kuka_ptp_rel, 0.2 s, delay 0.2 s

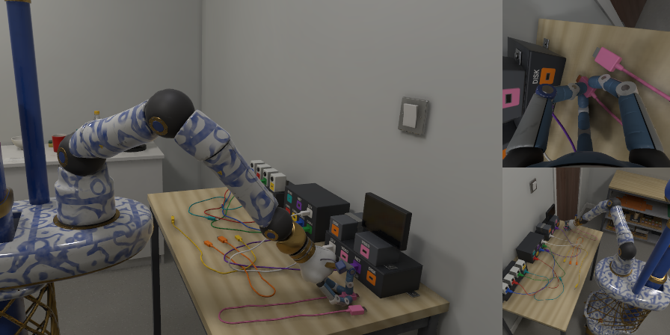R joints 61 61 29 92 -3 -8 144, 608 -381 14, 67 -21 -71, -68 20 -71, 10, tips 0 -7 141, 16 3 144, -16 3 144. Torso joints 513. Base. Camera 59 -1050 547, 38 88 -27, 92 -39 4

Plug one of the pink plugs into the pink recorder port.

PTP_REL {A1 0.09, A2 -2.16, A3 0.13, A4 0.64, A5 0.90, A6 1.29, A7 0.09}
GRIP(0.0)
SET_middle({middle_x 1.2, middle_y -0.2, middle_z -1.1})
